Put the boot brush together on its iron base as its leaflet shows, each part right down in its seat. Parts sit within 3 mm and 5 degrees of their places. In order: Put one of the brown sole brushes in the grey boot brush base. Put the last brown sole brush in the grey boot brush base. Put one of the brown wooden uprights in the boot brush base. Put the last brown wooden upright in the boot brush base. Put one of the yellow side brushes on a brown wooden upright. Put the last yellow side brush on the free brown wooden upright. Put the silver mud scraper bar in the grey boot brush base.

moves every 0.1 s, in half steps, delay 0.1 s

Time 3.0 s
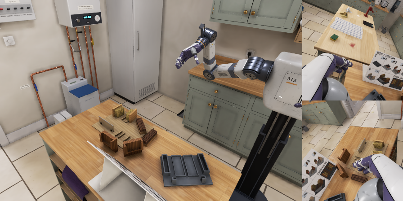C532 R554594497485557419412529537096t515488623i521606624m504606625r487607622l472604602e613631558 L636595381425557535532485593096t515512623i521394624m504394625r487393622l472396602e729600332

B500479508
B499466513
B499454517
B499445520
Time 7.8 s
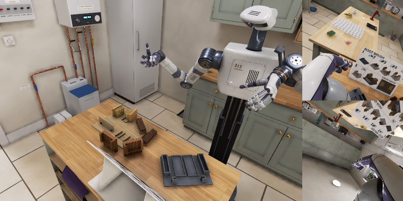C532 R493587514463422450490557419096t515488623i524605624m506606625r490540566l479539559e576659575 L601595415420557521515485598096t515512623i521394624m504394625r487393622l472396602e701599383

R438592569363486384500e586554428
R440628561356484386500e586546421
R449654545355484390500e583538418
R463666527357484397500
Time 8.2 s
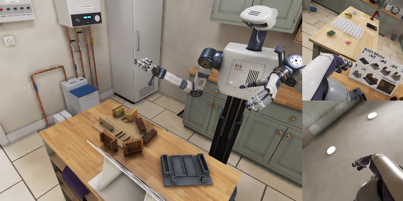C532 R479609529410457509509461408096t515488623i524605624m506606625r490540566l479539559e592669562 L601595415420557521515485598096t515512623i521394624m504394625r487393622l472396602e701599383

R477652508370490409500
R487626496390494421500
R493602489404498430500
R499588481415498435500
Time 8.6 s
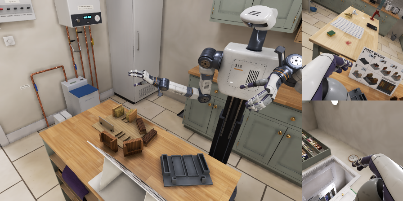C532 R474644530406535505465409477096t515488623i524605624m506606625r490540566l479539559e604674548 L601595415420557521515485598096t515512623i521394624m504394625r487393622l472396602e701599383

R509578469426498439500
R518576460435496439500
R526574449443494439500e497504491
R530576442453492440500e490504491
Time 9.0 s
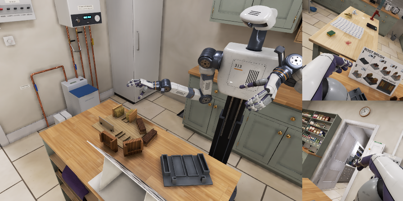C532 R477659523425564482434426513096t515488623i524605624m506606625r490540566l479539559e605674546 L601595415420557521515485598096t515512623i521394624m504394625r487393622l472396602e701599383

R529578438468486440500e483504495
R526580441485480445500e470504502
R521582444502470451500e462504503
R517578451513462458500e453504505
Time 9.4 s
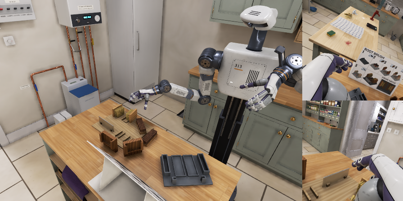C532 R484676510458582461409461516096t515488623i524605624m506606625r490540566l479539559e602675545 L601595415420557521515485598096t515512623i521394624m504394625r487393622l472396602e701599383

R511564462517460470500e453502505
R509550471517464478500e458502506
R508538479515470484500e465500504
R506528485512474489500e472500504
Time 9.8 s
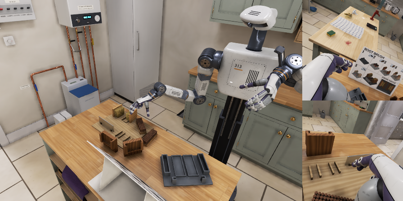C532 R488688502486592464403481488096t515488623i524605624m506606625r490540566l479539559e593676546 L601595415420557521515485598096t515512623i521394624m504394625r487393622l472396602e701599383

R505520491509480492500e480500503
R502512494506486495500e485500502
R501506496
hold
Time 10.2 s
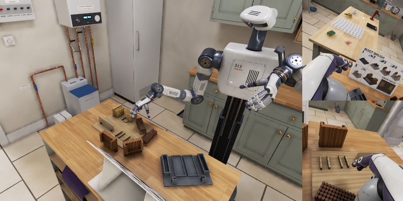C532 R489692501495595468404486475096t515488623i524605624m506606625r490540566l479539559e589675546 L601595415420557521515485598096t515512623i521394624m504394625r487393622l472396602e701599383

hold
R502512501t500502501i500497501m500498500e501494517
R502524501t500512501i500485501m500488500e502490534
R502536501t500511501e503486540
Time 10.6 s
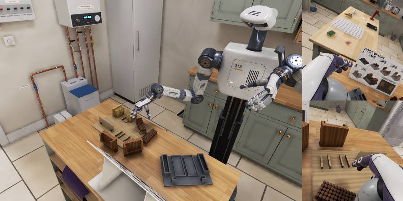C532 R489694500495595468404487475096t515489623i524604625m506605625r490540566l479539559e589675547 L601595415420557521515485598096t515512623i521394624m504394625r487393622l472396602e701599383

R502540501t500514501i500489500m500488500e502486536
R502542499500502500500t500505500i500502499m500498500e500486535
R502538499t500510501i500497500m500495500r500500499e497486532
R502532499t500504500i500496500m500495500r499500500e496488526
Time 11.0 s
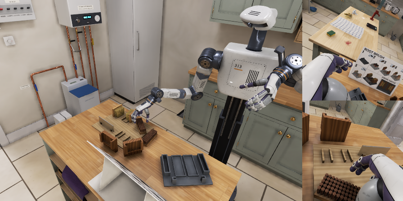C532 R489703500495595468404487475074t515504625i524592625m506593625r490540566l479539559e589672556 L601595415420557521515485598096t515512623i521394624m504394625r487393622l472396602e701600383

R502526501t500504500e496490520
R500514500t500499500i500499500m500499500
Rt500512499i499493500m500494499r500500498l500501499
Rt500499500i500499500m501500500r501500500l500501500
